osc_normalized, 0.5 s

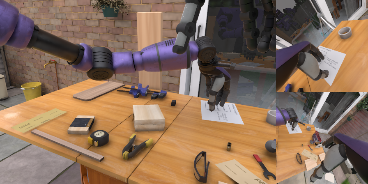R 662 33 436, 1 0 -100, 100 0 1, 168, tips 26 -19 216, 37 182 218, 7 183 219, -22 184 213, -49 181 180. L 1042 476 66, 0 1 -100, -88 -47 -1, 66, tips 27 -36 218, 36 -128 220, 7 -128 220, -22 -129 213, -48 -133 191. Camera 345 -361 483, 28 90 -33, 95 -30 1

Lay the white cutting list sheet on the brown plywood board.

[0.000, 0.000, 0.000, 0.000, 0.000, 0.000, -1.00, 0.000, 0.000, 0.000, 0.000, 0.000, 0.000, 0.000, 0.000, 0.000, 0.000, 0.000, 0.000, 0.000, 0.000, 0.000, 0.018, -0.003, -0.078, -0.001, 0.008, 0.012, 0.21, 0.000, 0.000, 0.000, 0.000, 0.000, 0.000, 0.000, 0.000, 0.000, 0.000, 0.000, 0.000, 0.000, 0.000, 0.000]
